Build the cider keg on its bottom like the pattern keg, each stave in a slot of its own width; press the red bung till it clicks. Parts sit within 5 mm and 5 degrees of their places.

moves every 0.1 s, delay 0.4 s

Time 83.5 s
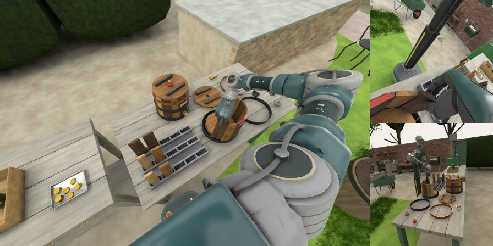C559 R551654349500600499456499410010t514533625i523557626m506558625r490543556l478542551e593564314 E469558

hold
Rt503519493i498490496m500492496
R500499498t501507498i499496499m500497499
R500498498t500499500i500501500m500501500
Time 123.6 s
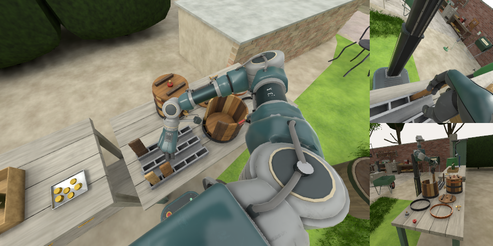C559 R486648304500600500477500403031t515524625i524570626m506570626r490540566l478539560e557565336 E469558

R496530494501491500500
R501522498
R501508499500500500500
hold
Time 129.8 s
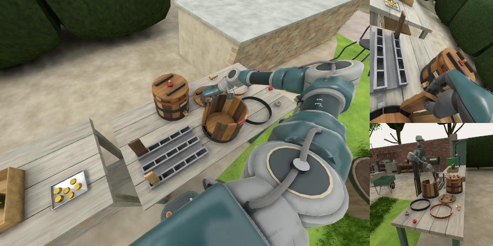C559 R532650377498600498402499520008t515534625i525556626m506558625r489543556l478542551e592559316 E469558

R502500503501505500500
R505502507501508499500
R509505506501506499500
R510508502
R505512499
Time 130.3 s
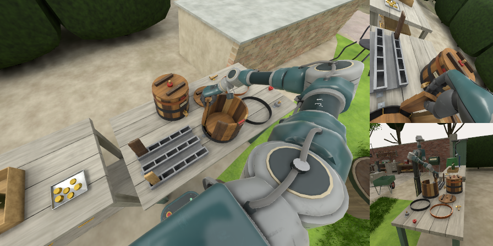C559 R531650377498600498402499520008t515534625i525556626m506558625r489543555l478542551e592559316 E469558

R499514498
R496514498
R497512498
R499507497
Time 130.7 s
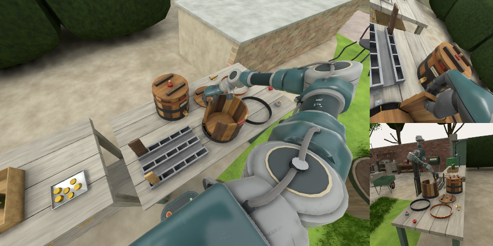C559 R535653380499600500404499528008t515534625i525556626m506558625r489543555l478542551e592559316 E469558

hold
hold
hold
Rt503520493i497489496m499491496
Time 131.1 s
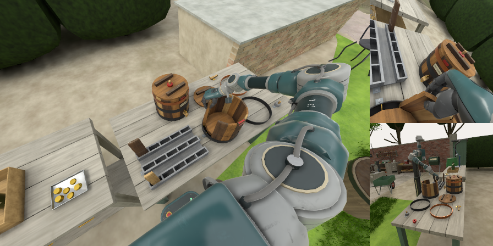C559 R534659380499600500404499528008t515534625i525556626m506558625r489543555l478542551e590562318 E469558

R499499499t501507498i499496499m500497499
Rt500499500i500501500m500501500
R499498498t500499500i500501500m500501500
R500497498t500499500i500502500m500502500
R500494498t500498500i500502500m500502500
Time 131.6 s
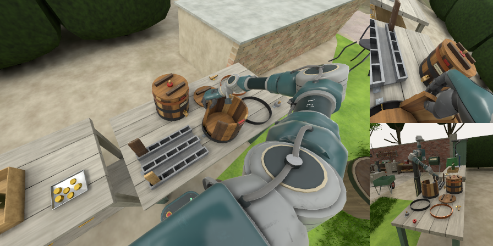C559 R534659380499600500404499528009t515534625i525557626m506558625r489543555l478542551e590562318 E469558

R498480497t500495499i500507499m500505499r500499501l500499501
R493467494500498500500t500491499i499512499m500510499r500499502
R476470483500489500500t500493500m500508500r500500505l501498505e502489500
R457483470500480500500t500496500i499506500r500499504l501499504
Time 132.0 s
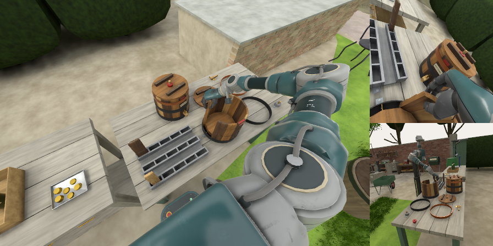C559 R534659380499600500404499528013t515531625i525558626m506560626r489543555l478542551e590562318 E469558

R445494463500474500500r500498507l501499506
R443499460500472499500r500499505
R444499458500470500500i500499500r500499505l501499504e474504521
R446499456500469500500l500500502e472503521
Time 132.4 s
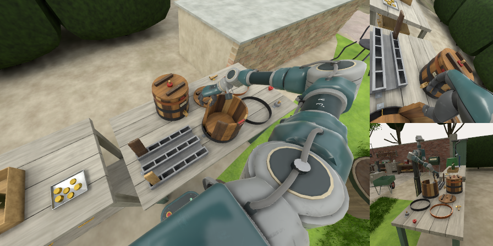C558 R530649377499600500402499522030t515524624i524569625m506569625r490542558l478541552e592558316 E469558

R447499456500468500500e466504523
R447500455499467500500e459507524
R446499456499465500500l501500500e452508524
R445500456500462500500e444510523
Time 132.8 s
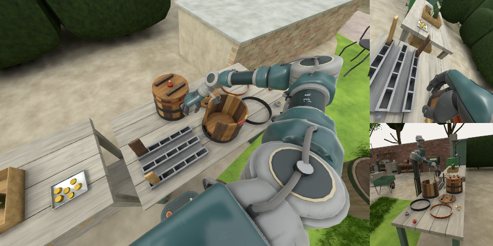C559 R508648361500600500402500482032t515523624i524570626m506570625r490540565l479539558e585559322 E469558

R445500458500459500500e435510521
R445500461500457500500e426509517
R446499466500456500500
R447499471500456500500
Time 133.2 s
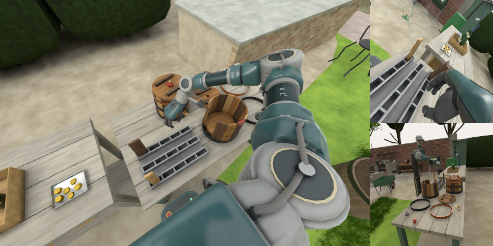C559 R483648341500600499426500433032t515523624i524570625m506570625r490540566l479539560e568561332 E469558

R447500477500455500500e414511492
R447501483500456500500e410508483
R447507490500458500500e412510471
R452514494501463500500e420515463
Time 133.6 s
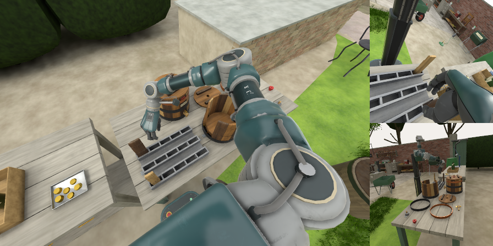C559 R461648326500600499479500402032t515523624i524570625m506570625r490540566l479539559e539565339 E469558

R470524496501476500500e446520466
R489529498e473521478
R501521500e491514489
R503508500
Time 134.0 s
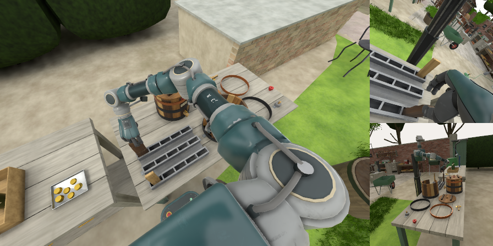C559 R440650320500600499540499408032t515523624i524570625m506570625r490540566l479539559e503569332 E469558

hold
R500501499500500500500
hold
hold
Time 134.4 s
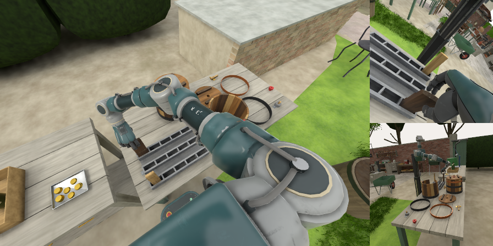C558 R435659320500600500553500415032t515523624i524570625m506570625r490540566l479539559e489577323 E469558

hold
hold
R501499499
R502500499
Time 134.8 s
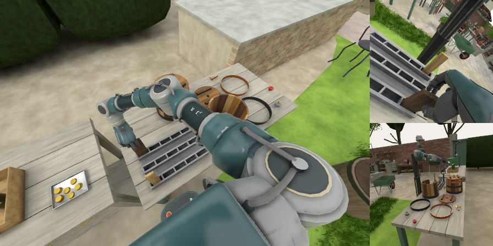C558 R435660320500600500553499415032t515523624i524570625m506570625r490540566l479539559e488577322 E469558

hold
hold
hold
Rt500505500i500495500m500495500
hold
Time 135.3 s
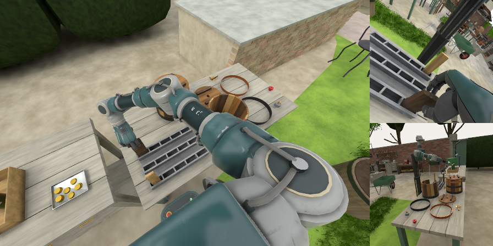C558 R435660320500600500553500415032t515523624i524570625m506570625r490540566l479539559e489577323 E469558

Ri500494500m500495500
Rt500504500i500494500m500495500
Rt500504500i500494500m500495500
Rt500504500i500494500m500495500
Rt500504500i500494500m500495500
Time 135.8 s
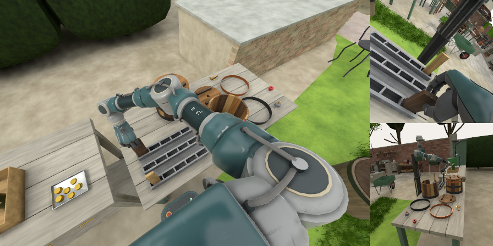C558 R435660320500600500553500415023t515527624i524565626m506565625r490540566l479539559e489577323 E469558

Rt500501500i500494500m500495500
Rt500504499i499497499m500498499
Rt502514496i498494497m500495497r500501498l500500498
Rt503523492i498491496m499492495r500500497
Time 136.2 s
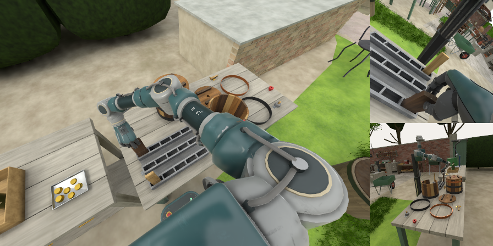C558 R435660320500600500553500415014t515531624i524559626m506560626r490540566l479539559e489577323 E469558

Rt503525490i498489495m499490494l501500497
R500491498t503524491i497487495m499489495r500500497
R500477498r500500497l501501498
R501463499l500500498
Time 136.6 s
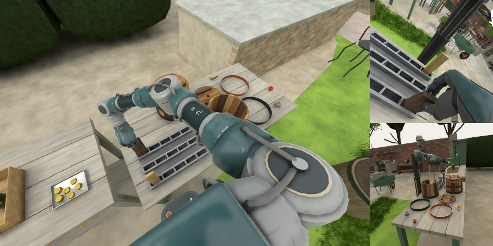C558 R435660320500600500553500415012t515531624i524557626m506558625r490540566l479539559e489577323 E469558

R503456499500502500500r500500497l500500498e511473514
R517464502500509500500e528475521
R539480506500521500500r500501497l500501498e555484528
R557494511500529500500e576492529
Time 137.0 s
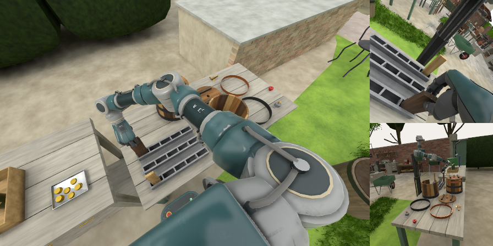C559 R435656320500600500553500415010t515533624i523557626m506558625r490540562l479540556e490575324 E469558

R564498514499533500500e583493522
R563499515499534500500r500501498l500501498e582495513
R560499516499533500500e582495503
R558500518499533499500e578495495
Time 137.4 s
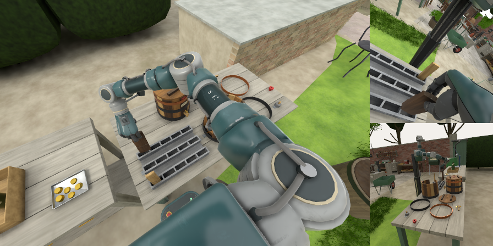C558 R443643322500600500541500409010t515533624i523557626m506558625r490540559l479540554e504565334 E469558

R557499520499532499500t502523491i498487495r500501499e574495488
R557499523500531499500e570495482
R557499524500531500500e564493478
R557499525500531500500
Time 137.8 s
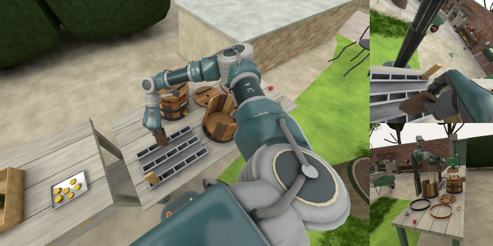C559 R468642328500600499494499400010t515533624i523557626m506558625r490541557l478541552e538562339 E469558

R556499526500530500500
R554500527500528499500
R553502528500527499500
R548505526500525500500
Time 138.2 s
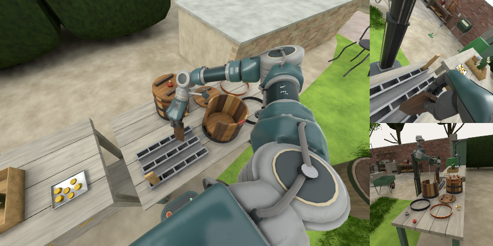C559 R492642338500600498450499413010t514533624i524557626m506558625r490542556l478541551e567559333 E469558

R542511523500522500500
R534513519500517500500
R528513516500514500500
R521510512501511499500e504499496
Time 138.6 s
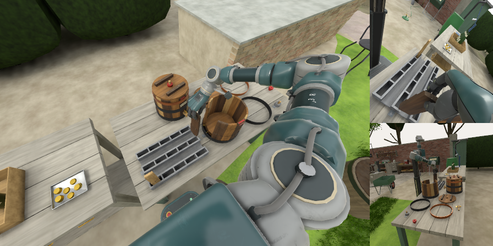C559 R517643352500600498416499445010t514533624i524557626m506558625r490542556l478541551e586558321 E469558

R516507509501508499500e501499499
R509503505501505500500e501499499
hold
hold
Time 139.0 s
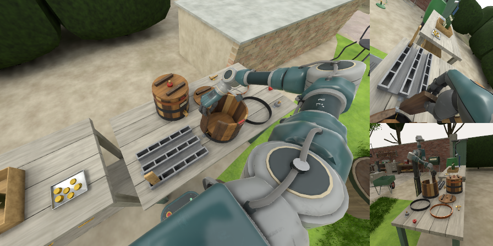C559 R529648360499600497406498465010t514533624i524557626m506558625r490542556l478541551e592559316 E469558

hold
hold
hold
hold
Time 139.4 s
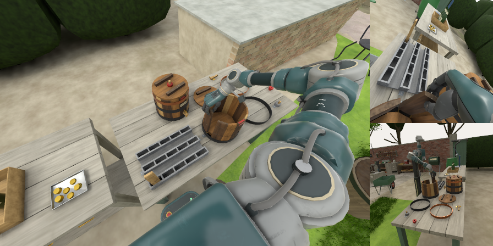C559 R534650363499600498404498474010t514533624i524557626m506558625r490542556l478541551e593558315 E469558

R499499497
hold
R499498498
hold
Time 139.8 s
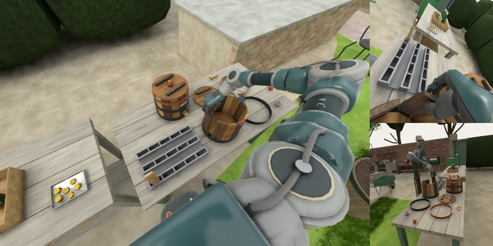C559 R534650363499600498404499473010t514533624i524557626m506558625r490542556l478541551e593558315 E469558

hold
R500500502500502501500
R501502506501502502500
R505506507
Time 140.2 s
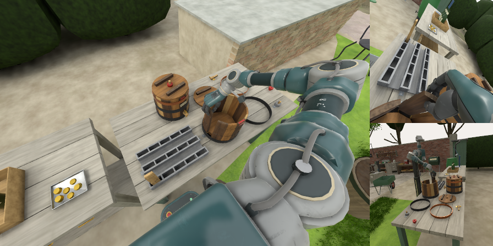C559 R534650362499600498404499473010t514533624i524557626m506558625r490542556l478541551e593558315 E469558

R507509505501501501500
R504512501
R500513498
R498514497
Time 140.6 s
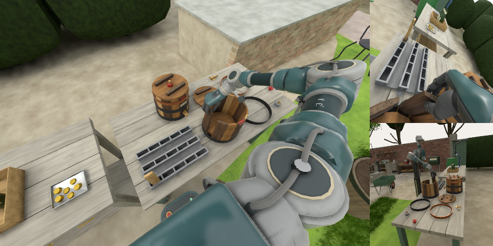C559 R534651365497600499403497475010t514533624i524557626m506558625r490542556l478541551e592558316 E469558

R498513497
R499507497
hold
R500500498
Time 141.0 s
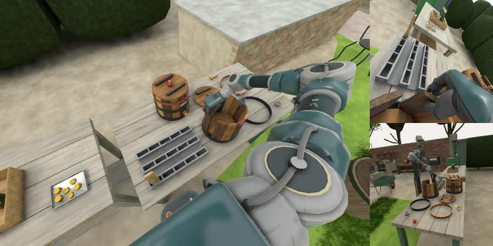C559 R536656365497600499403496476010t514533624i524557626m506558625r490542556l478541551e591560317 E469558

hold
Rt502517494i498490496m500491496r500501500
Rt501506499i499497499m500497499
R500499498t500499500i500501500m500501500r500499500
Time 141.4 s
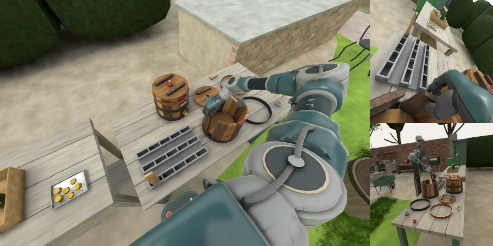C559 R535659365497600499403496476010t514533624i524557626m506558625r490542556l478541551e590562318 E469558

R500498498t500499500i500502500r500499500
Rt500499500i500502500m500502500
R499497498t500498500i500502500m500502500
R499493498t500495500i500507500m500507500r500500501l500499501
R498479497500499500500t501492500i500511500m500509500r500498503l501498503
R494467493500497500500t501494500r500499506l501498505
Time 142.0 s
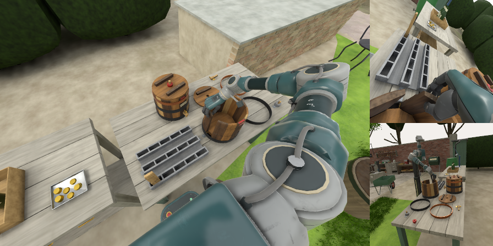C559 R535659365497600499403497476013t514531624i524559626m506560626r490542556l478541551e590562318 E469558

R481471475500489499500t501497500i500505500r500499504l500499503
R466484457500481499500r500500503l500500502e501493500
R457494447500476500500r500500502l500500502e494498506
R455498444500474500500e489500511
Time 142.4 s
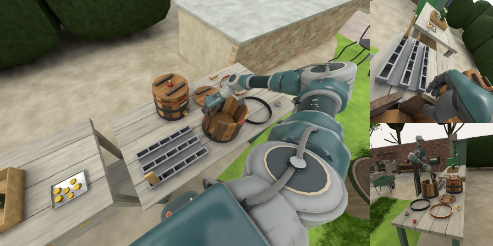C559 R535654365497600499403496475028t514525624i523567626m506567626r491540558l478540553e591561316 E469558

R456500442500473499500r500500502
R457500443500472499500r500500502l500500502
R458500443500471500500
R457500443500470500500r500500502e463506526
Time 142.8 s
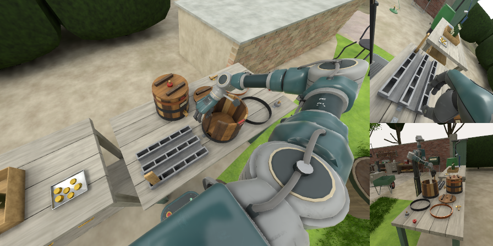C558 R521648348498600499414497449032t515523624i523570626m506570626r491540563l478539556e592558316 E469558

R456499443500468500500l501500501e453506529
R455499444500467500500e441507530
R454500445500465500500
R452500447500464500500
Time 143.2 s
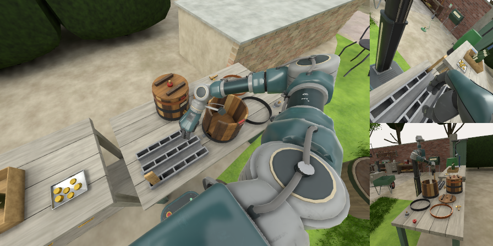C558 R504648324499600499442499419032t515523624i523570626m506570626r491540565l478539559e584559323 E469558

R450500449500462500500e410513515
R448501453500461500500e403512505
R447506458500462500500e404514493
R452513464500466500500e415517483
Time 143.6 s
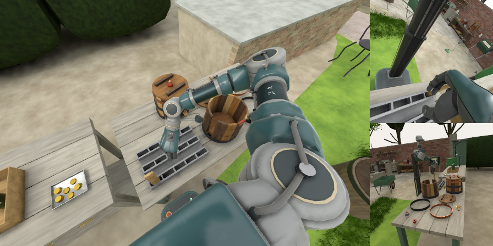C559 R488648304500600499481499402032t515523624i523570626m506570626r491540566l479539559e560563335 E469558

R470524477500478501500e445519482
R489530491500491501500
R500522499
hold
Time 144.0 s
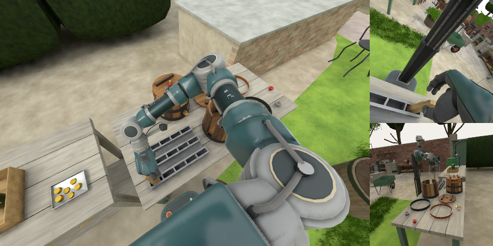C559 R467649285501600500535499406032t515523624i523570626m506570626r491540566l479539559e521568338 E469558

R500501499
hold
hold
hold
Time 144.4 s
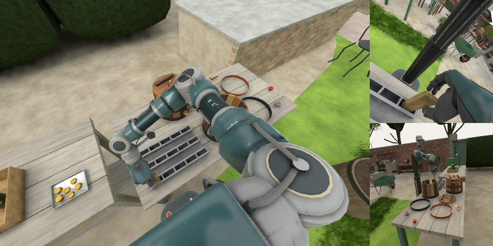C558 R460660279501600500553499415032t515523624i523570626m506570626r491540566l479539559e506576332 E469558

Rt500505500i500494499m500494499
hold
Ri500494500m500494500
Rt500504500i500496500m500495500
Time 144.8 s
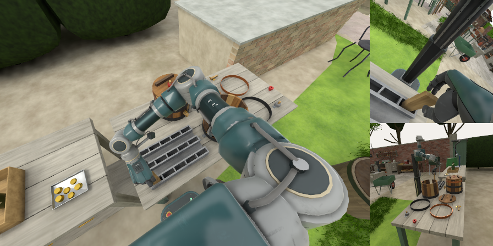C558 R460660279500600500553500415032t515523624i523570626m506570626r491540566l479539559e507576332 E469558

Rt500504500i500496500m500496500
Rt500504500i500495500m500495500
Rt500504500i500496500m500495500
Rt500504500i500495500m500495500
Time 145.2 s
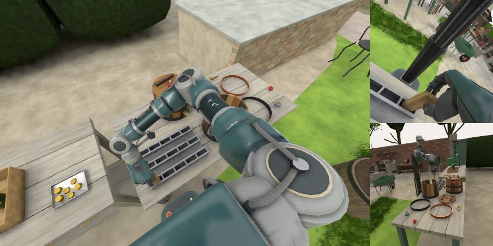C558 R460660279500600500553500415022t515528624i523564625m506564625r491540566l479539559e507576332 E469558

Rt500499500i500495500m500499500
Rt500502500i500499500m500499500
Rt501511496i499497498m500495497r499500499l500500499
Rt502521493i498494497m500491496r500500497l500500497
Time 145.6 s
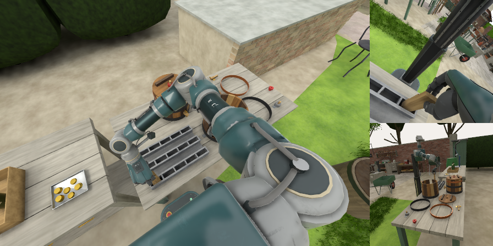C558 R460660279500600500553500415012t515532624i524559625m506558626r491540566l479539559e507576332 E469558

Rt502525490i498489495m500488494
Rt502523491r500500497
R500492499m499488494r500500497l501501498
R500478499l501501498
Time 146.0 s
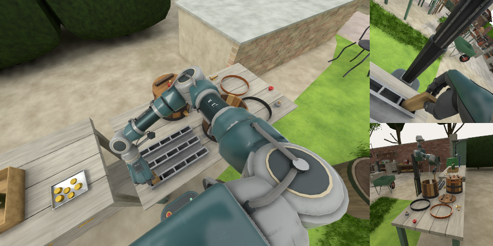C558 R460660279500600500553500415010t516533624i524558625m506557625r490540565l479539559e507576332 E469558

R500465499r500500497l501501498
R501458499r500500497l500500498e505474508
R511464507500506500500
R530479520500516499500r500501497l500500498
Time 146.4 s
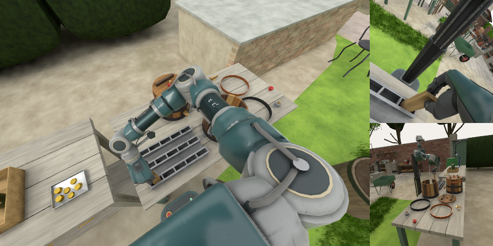C558 R460658280500600500553500415008t516534624i524557625m507557625r490540561l479540556e507575333 E469558

R545493531500523499500e574489514
R550499536500525500500e580490507
R549499536500525500500r499501499l500501499e579489499
R547500536500525499500e578492491
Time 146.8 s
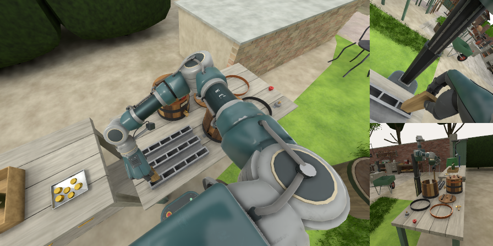C558 R463643282500600500548500412008t516534624i524557625m507557625r491540559l479540553e512566337 E469558

R545499537500525499500e574492484
R544500538500525499500r500502499l500501499e570494478
R544500539500524499500e562492475
R545500540500524499500e553493473
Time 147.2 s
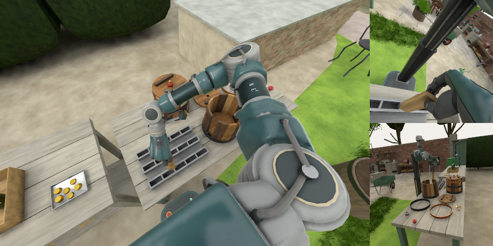C559 R483642297500600499514499401008t516534624i524557625m507557625r490541557l479541552e542561339 E469558

R544499541500524500500e546494472
R543499541500523500500
R542501540500522499500
R540503539500521499500
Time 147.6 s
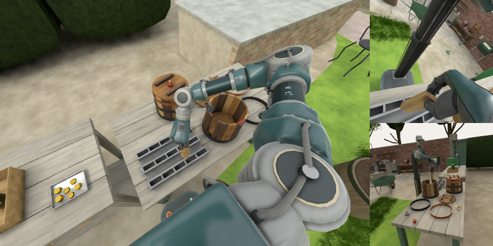C559 R501642314500600499478499403008t516534624i524557625m507557625r490543556l478542551e571559331 E469558

R536507536500520500500
R532511532500517500500
R527514526500514499500
R521512521501511499500
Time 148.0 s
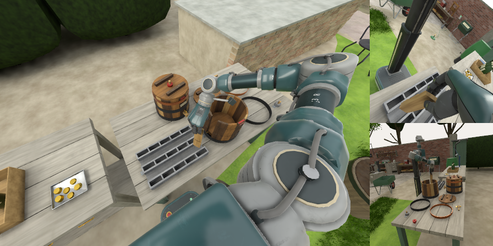C558 R517642329500600498450498413008t516534624i524557625m507557625r490543556l478542551e588556320 E469558

R516509516501508500500
R512506511501506500500
R507504507501504500500
hold
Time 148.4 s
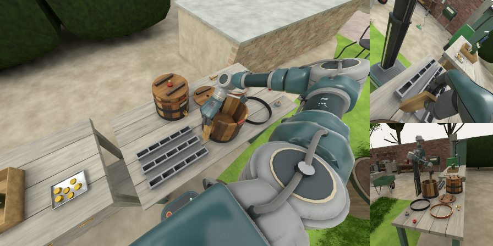C559 R530647344499600497430497429008t516534624i524557625m507557625r490543556l478542551e593557315 E469558

hold
hold
R502498502501498502500
R505497506501496504500
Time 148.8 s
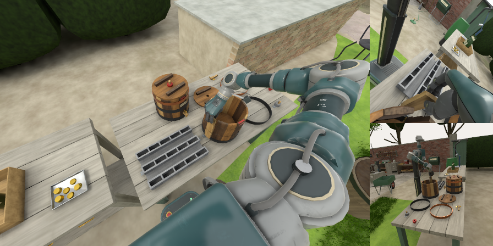C559 R536650350499600498423498436008t516534624i524557625m507557625r490543556l478542551e593558315 E469558

R507498507501497503500
R507500505e496498505
R506501504e496498504
R505501504
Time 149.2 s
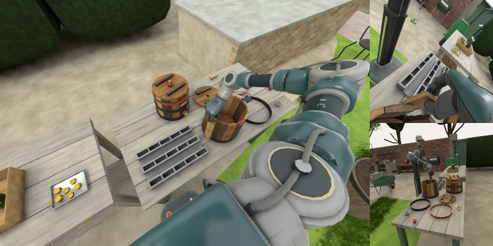C559 R537650351497600499424497435008t516534624i524557625m507557625r490543556l478542551e593558315 E469558

R505504503
R506507503t503522491i498490496m498487493
R503511501
R500514498
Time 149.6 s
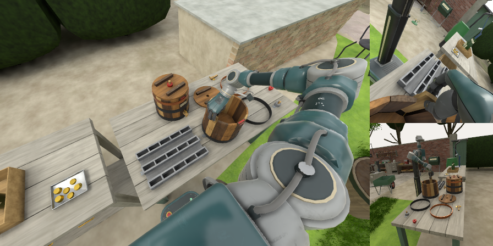C559 R539650354495600499426496433008t516534624i524557625m507557625r490543556l478542551e592557316 E469558

R498515497
R499513498
R499508498
hold
